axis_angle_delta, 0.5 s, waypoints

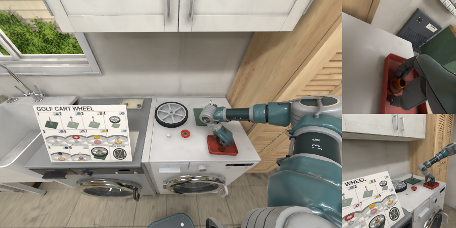R 396 -399 870, -1 -3 -100, -64 -76 3, 43, tips 15 17 125, 24 74 126, 6 75 125, -10 40 65, -22 39 56. Base. Camera 131 -27 1452, 68 -19 -71, -27 -96 0

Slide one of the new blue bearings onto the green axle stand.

position: 0.6 0.3 6.5; rotation: 0.06 -0.01 1.00 1.0; gripper: 4.1; thumb: 0.0 0.2 0.0; index: 0.0 -0.1 0.0; middle: 0.0 0.0 0.0; ring: 0.0 0.0 0.1; little: 0.0 0.0 0.3
